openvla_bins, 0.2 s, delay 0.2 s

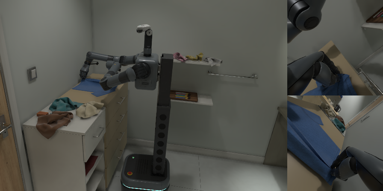R -594 -176 2264, -24 89 40, -22 35 -91, 0, tips 17 39 124, 24 54 125, 6 50 125, -13 47 121. L -272 -136 2204, -5 92 38, -20 36 -91, 1, tips 16 -34 124, 24 -50 125, 6 -52 125, -13 -48 122. Base. Camera 1735, 5 -92 -38

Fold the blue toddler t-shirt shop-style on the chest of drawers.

129 120 124 128 128 128 0 128 128 128 128 128 128 128 128 128 128 128 128 129 120 124 128 128 128 0 128 128 128 128 128 128 128 128 128 128 128 128 128 128 128
